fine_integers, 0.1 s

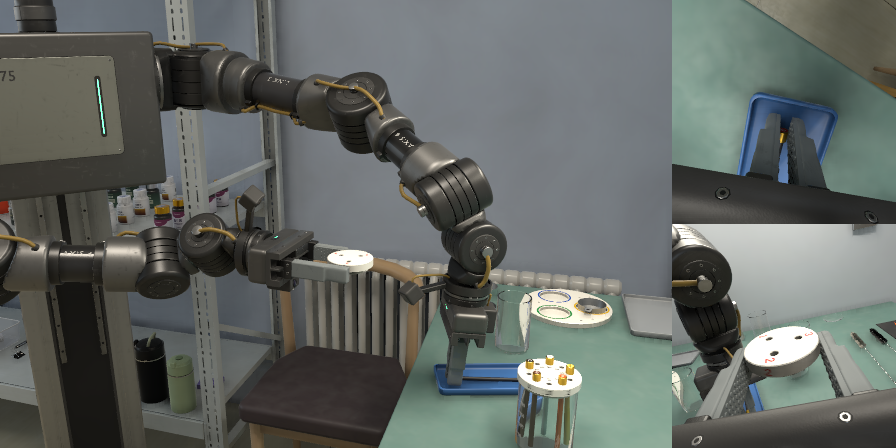R 599 310 1065, 74 67 -3, 67 -74 3, 59. L 614 476 868, -4 -8 -100, -89 46 0, 9. Camera 1279 -42 1349, -86 42 -28, 45 89 -2
59856,30984,106538,-18218,-7385,-17825,5903,61357,47601,86849,15836,-26176,765,873

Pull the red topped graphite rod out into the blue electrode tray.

59852,30990,106554,-18188,-7397,-17827,4910,61384,47573,86847,15836,-26159,771,2373
